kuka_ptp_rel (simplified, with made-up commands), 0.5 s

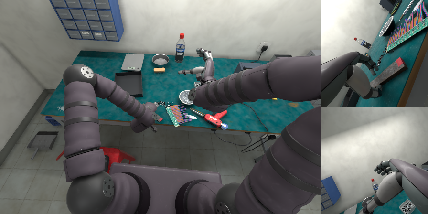R joints -17 18 1 137 12 -61 35, 614 -78 417, 70 64 -32, 71 -60 38, 114, tips 15 -24 137, 21 109 141, 4 109 141, -13 110 136, -28 111 118. L joints 16 63 20 123 6 -64 -68, 575 120 21, 46 17 -87, -82 47 -34, 38, tips 13 -17 138, 25 -76 141, 9 -66 139, -9 -34 64, -22 -32 59. Torso joints 586. Camera 44 6 869, 56 5 -83, 9 -100 0

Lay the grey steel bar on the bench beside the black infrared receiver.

L: PTP_REL {A1 0.02, A2 -0.02, A3 -0.01, A4 0.05, A5 -0.01, A6 -0.04, A7 0.02}
L: GRIP(55.0)
L: SET_thumb({thumb_x 3.7, thumb_y 4.7, thumb_z -0.7})
L: SET_index({index_x -0.8, index_y 4.8, index_z 0.1})
L: SET_middle({middle_x -1.2, middle_y -0.1, middle_z 0.1})
L: SET_ring({ring_x 0.6, ring_y 1.1, ring_z 3.5})
L: SET_little({little_x -0.1, little_y 0.6, little_z 1.3})
